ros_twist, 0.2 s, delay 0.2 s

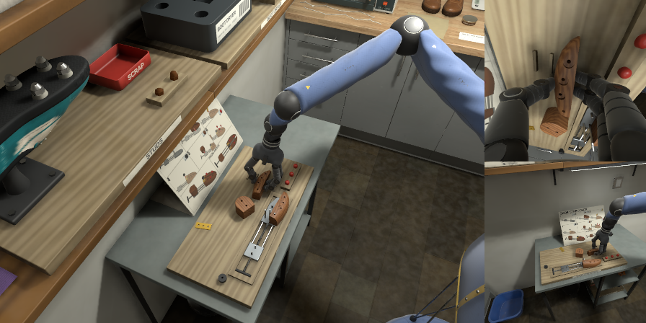R 863 -161 54, 10 18 -98, -99 -7 -12, 30, tips 0 -27 177, 15 25 179, -15 25 179. Base. Camera 536 659 1150, 29 -60 -74, -91 -41 -3

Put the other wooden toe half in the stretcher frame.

twist: {linear: {x: -0.001, y: 0.007, z: 0.038}, angular: {x: 0.00, y: 0.00, z: 0.00}}
gripper: {position: 0.013}
thumb: {thumb_x: 0.000, thumb_y: 0.000, thumb_z: 0.000}
index: {index_x: 0.000, index_y: -0.011, index_z: 0.001}
middle: {middle_x: 0.000, middle_y: -0.009, middle_z: -0.003}
cmd_vel: {linear: {x: 0.000, y: 0.000}, angular: {z: 0.00}}
